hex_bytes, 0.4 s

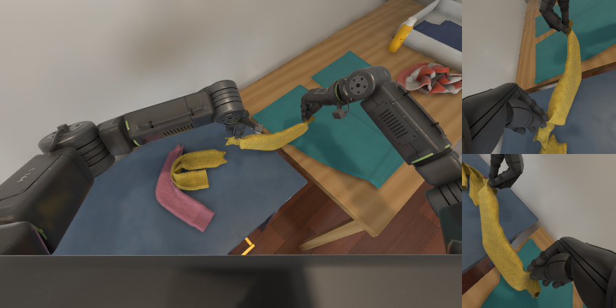R 231 526 429, 3 100 -3, -72 4 69, 0, tips 13 36 105, 23 42 105, 4 41 107, -11 38 102, -24 40 92. L 20 526 360, -7 98 -19, -36 -20 -91, 0, tips 9 -36 105, 17 -40 105, 3 -43 106, -10 -38 103, -23 -39 92. Base. Head 0 60. Camera 775, 0 87 49, 100 1 0

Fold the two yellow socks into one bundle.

8357F87DF7FE7F8800FFF8008008008008008008008008008008008008008008007F28377F3809801800FFF8008008008008008008008008008008008008008008004CBB386D2800800
